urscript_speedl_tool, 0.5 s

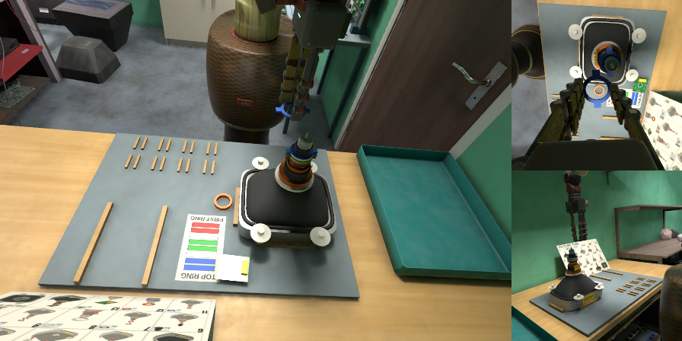R 104 291 433, -1 100 1, 9 1 -100, 42. Base. Camera 1400, 8 75 66, 99 -10 0

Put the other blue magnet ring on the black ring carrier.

speedl(in_tool([0.058, 0.052, 0.056, 0.00, 0.01, -0.05]), a=5)
rq_move(188)
set_base([0.000, 0.000, 0.000])
